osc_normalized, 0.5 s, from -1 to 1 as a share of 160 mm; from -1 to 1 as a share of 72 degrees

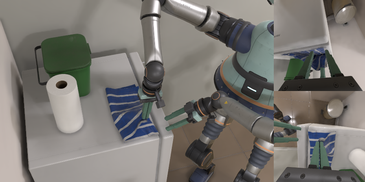R 443 -273 107, 10 -6 -99, 82 -56 12, 2. L 376 -206 46, 51 -60 -62, 75 66 -1, 40. Camera 1081 198 1113, -53 -42 -74, -64 77 1

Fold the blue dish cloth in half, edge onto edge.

[0.004, -0.016, 0.055, -0.006, -0.011, 0.001, 1.00, 0.233, -0.284, -0.100, 0.000, 0.000, 0.000, 0.00]
